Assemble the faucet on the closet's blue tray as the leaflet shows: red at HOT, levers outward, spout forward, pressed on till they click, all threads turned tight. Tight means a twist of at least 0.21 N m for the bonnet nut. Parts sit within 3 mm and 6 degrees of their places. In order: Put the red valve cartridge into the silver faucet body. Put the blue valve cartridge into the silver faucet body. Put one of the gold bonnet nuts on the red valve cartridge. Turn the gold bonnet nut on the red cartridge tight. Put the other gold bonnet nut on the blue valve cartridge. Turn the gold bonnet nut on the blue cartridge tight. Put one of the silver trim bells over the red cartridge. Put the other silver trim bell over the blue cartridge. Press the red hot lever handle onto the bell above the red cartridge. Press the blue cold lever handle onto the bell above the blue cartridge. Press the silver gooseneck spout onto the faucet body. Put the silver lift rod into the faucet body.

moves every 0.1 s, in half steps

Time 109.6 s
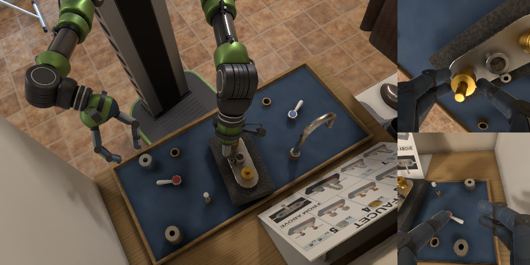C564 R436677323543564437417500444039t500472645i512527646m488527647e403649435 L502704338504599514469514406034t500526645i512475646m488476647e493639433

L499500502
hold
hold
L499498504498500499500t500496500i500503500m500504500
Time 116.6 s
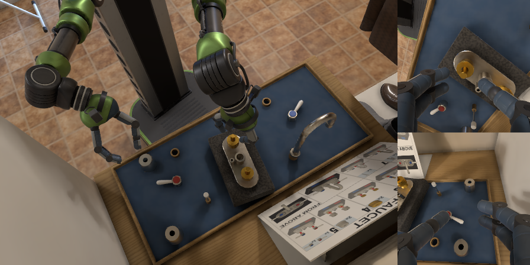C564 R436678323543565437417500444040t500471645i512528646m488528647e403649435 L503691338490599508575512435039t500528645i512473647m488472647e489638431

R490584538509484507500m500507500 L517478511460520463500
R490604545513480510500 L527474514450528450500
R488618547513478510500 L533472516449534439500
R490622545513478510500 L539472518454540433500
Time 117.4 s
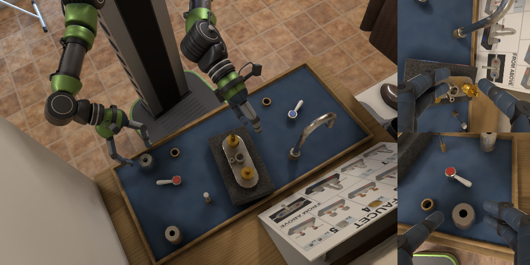C564 R433709334547574452428500430054t500464645i512535646m488535647e404650433 L515683341542580458530444423039t500528645i512473647m488473647e486651465

R499508507 L565484559466560453500
L570486573462560468500
L572488587463558479500
L570488596466554481500
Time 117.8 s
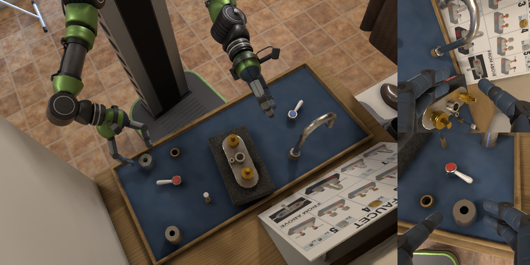C564 R433710335547574452429500430054t500464645i512535646m488535647e404650433 L526680350540560430491427432039t500528645i512473647m488473647e486652484

L565488602479552468500
L556490603491550450500
L548494601506548434500
L540498601518548428500
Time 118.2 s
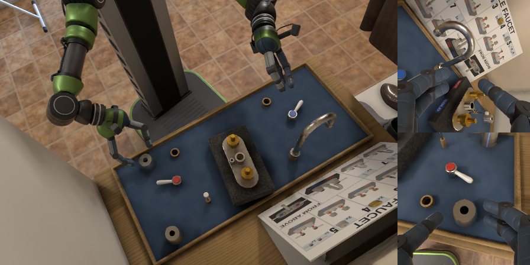C564 R433710335547574452428500430054t500464645i512535646m488535647e404650433 L536678366530546416456429445039t500528645i512473647m488473647e479651492

L539496602531546428500
L538498607541544428500
L542496612550542433500
L542496617555538436500
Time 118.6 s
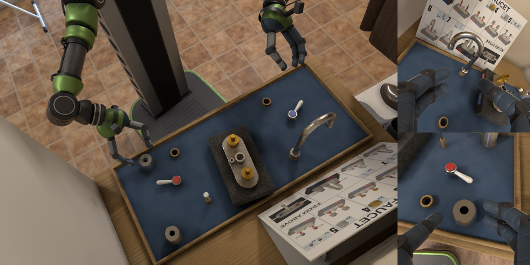C564 R433710335547574452428500430054t500464645i512535646m488535647e404650433 L542677382528550418420464451039t500528645i512473647m488473647e474651491

L541496609554532448500
L536496590547522463500
L525496558533514478500
hold
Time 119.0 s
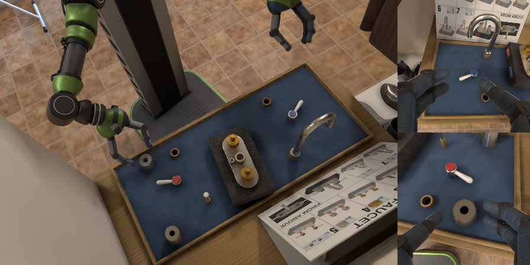C564 R433710335547574452428500430054t500464645i512535646m488535647e404650433 L548677398530563428409497459039t500528645i512473647m488473647e473651489

hold
hold
hold
hold
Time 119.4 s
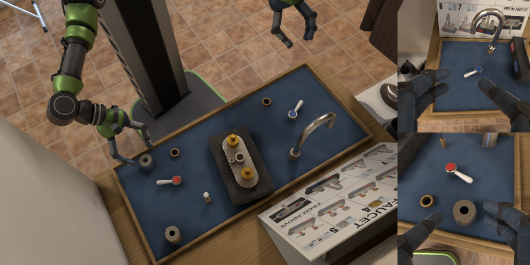C564 R433710335547574452428500430054t500464645i512535646m488535647e404650433 L549677399531565430408500460039t500528645i512473647m488473647e474651488

hold
hold
L497498500
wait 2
R502516497 L497500500
R506532492
R510542490
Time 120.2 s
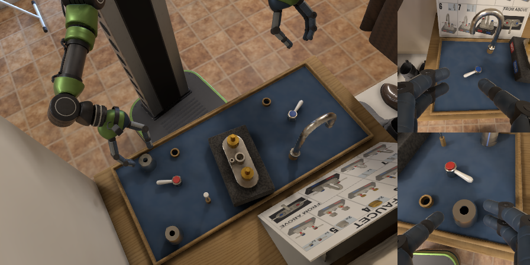C564 R434712334547574452428500430054t500464645i512535646m488535647e403650432 L549677399531565430408500460039t500528645i512473647m488473647e474651488

R510544490
R509538492
R507532495
L499498502
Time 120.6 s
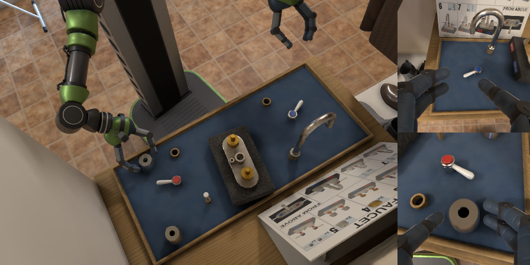C564 R436719333547574452428500430054t500464645i512535646m488535647e403651429 L549677399531565430408500460039t500528645i512473647m488473647e474651488

hold
R499502502
hold
hold
Rt500505500i500495500m500495500
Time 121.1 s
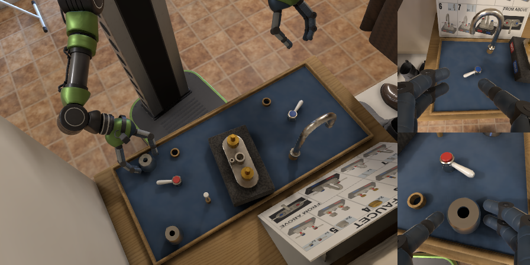C564 R436720333547574452428500430054t500464645i512535646m488534647e403651428 L549677399531565430408500460039t500528645i512473647m488473647e474651488

hold
Rm500495500
Rt500504500i500495500m500495500
Rt500504500i500495500m500495500
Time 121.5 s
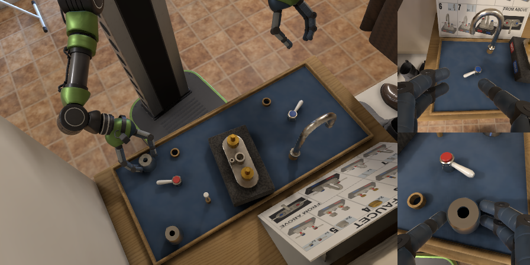C564 R436720333547574452428500430042t500470645i512529646m488528647e403651428 L549677399531565430408500460039t500528645i512473647m488473647e474651488

Rt500504500i500495500m500495500
Rt500499500i500495500m500499500
R500498500t500502500i500499500m500498499
R500492500t500506499i500497499m500495499
R500486500t500510497i500495498m500493498
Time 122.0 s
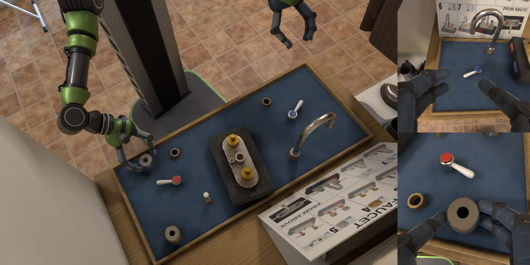C564 R436720332546574452428500430039t500471645i512527647m488527647e403651428 L549677399531565430408500460039t500528645i512473647m488473647e474651488

R499476502t500509498
R499470502i500493498m500493498
R499464502
R499466502i500493499
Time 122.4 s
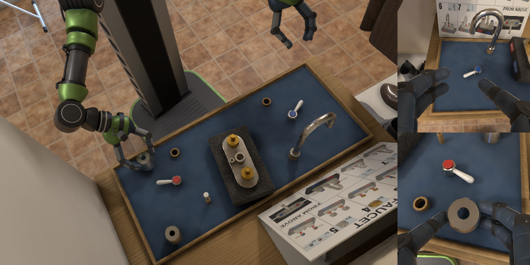C564 R436715332546574452428500430037t500472645i512527646m488526646e403650430 L549677399531565430408500460039t500528645i512473647m488473647e474651488

R499474502
hold
hold
hold
hold
